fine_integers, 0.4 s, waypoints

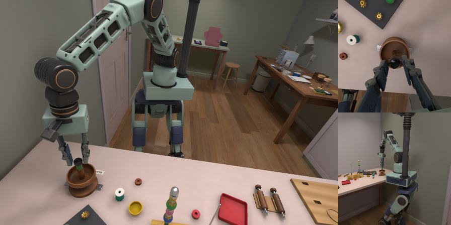R 498 -363 929, 1 0 -100, 7 -100 0, 33. Base. Camera 915 -210 1389, -80 24 -55, 21 97 13
49813,-36259,92912,31397,1096,115,3329,0,0,0

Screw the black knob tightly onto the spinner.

49855,-36211,92975,31414,1120,97,1849,-30,33,0
